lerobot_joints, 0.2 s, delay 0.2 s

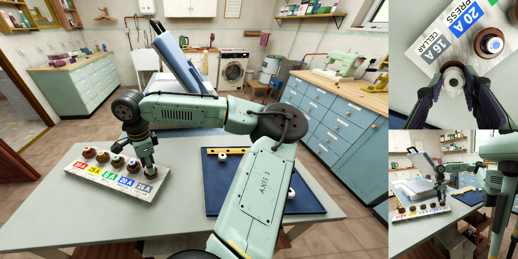R joints 40 109 -75 121 114 -92 146, 574 160 88, 0 -1 -100, 88 47 0, 34. Torso joints 581. Base. Camera 243 -1 505, 80 -1 -60, -1 -100 0
{"j1.pos": 40.4, "j2.pos": 109.5, "j3.pos": -75.2, "j4.pos": 121.5, "j5.pos": 114.0, "j6.pos": -92.1, "j7.pos": 145.9, "grip.pos": 28, "t1.pos": 580.8, "forward.pos": 0.0, "left.pos": 0.0, "turn_left.pos": 0.0}

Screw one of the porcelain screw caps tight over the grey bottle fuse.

{"j1.pos": 41.3, "j2.pos": 112.1, "j3.pos": -76.4, "j4.pos": 121.6, "j5.pos": 115.7, "j6.pos": -89.2, "j7.pos": 166.4, "grip.pos": 41, "t1.pos": 580.6, "forward.pos": 0.0, "left.pos": 0.0, "turn_left.pos": 0.0}
